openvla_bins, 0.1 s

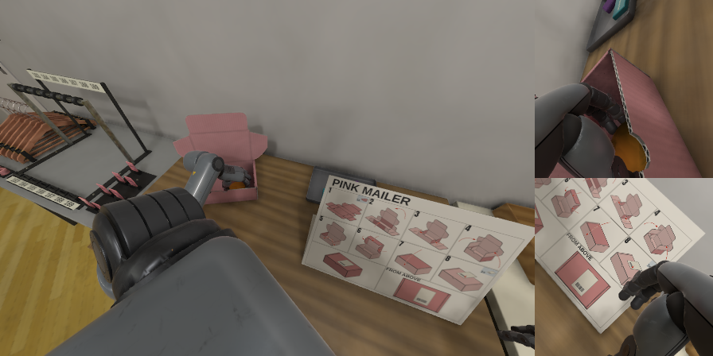R 471 344 318, 1 53 85, 6 -85 53, 73, tips 17 2 123, 28 92 125, 6 91 125, -17 91 121. L -128 37 747, -7 49 87, -96 21 -19, 61, tips 18 -9 124, 27 -87 125, 6 -86 125, -16 -80 121. Base. Head 49 48. Camera 1383, 0 -67 -74

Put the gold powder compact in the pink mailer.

128 128 128 128 128 128 194 128 128 128 128 128 128 128 128 128 128 128 128 128 128 128 128 128 128 156 128 132 128 128 125 128 128 126 128 128 128 128 128 128 128 128 128
